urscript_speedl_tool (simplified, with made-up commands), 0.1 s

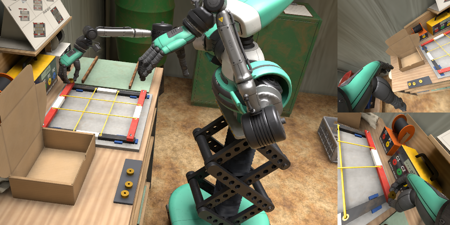R -362 781 1390, -1 100 2, -81 0 -59, 17, tips 14 30 124, 24 62 126, 6 63 126, -10 40 65, -21 39 59. L 27 433 846, 0 100 0, 98 0 18, 96, tips 15 12 123, 21 -106 124, 4 -106 125, -13 -107 122, -28 -104 102. Base. Camera 1701, 5 55 83, 100 -9 0

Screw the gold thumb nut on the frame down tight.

right: speedl(in_tool([0.004, -0.004, 0.001, 0.02, 0.02, 1.72]), a=5)
right: rq_move(253)
right: set_thumb([-0.005, -0.044, 0.020])
right: set_index([0.002, 0.023, 0.008])
right: set_middle([0.002, 0.021, 0.008])
right: set_ring([0.000, 0.000, 0.000])
right: set_little([0.000, 0.000, 0.000])
left: speedl(in_tool([0.000, 0.000, 0.000, 0.00, 0.00, 0.00]), a=5)
left: rq_move(0)
left: set_thumb([0.000, 0.000, 0.000])
left: set_index([0.000, 0.000, 0.000])
left: set_middle([0.000, 0.000, 0.000])
left: set_ring([0.000, 0.000, 0.000])
left: set_little([0.000, 0.000, 0.000])
set_base([0.000, 0.000, 0.00])
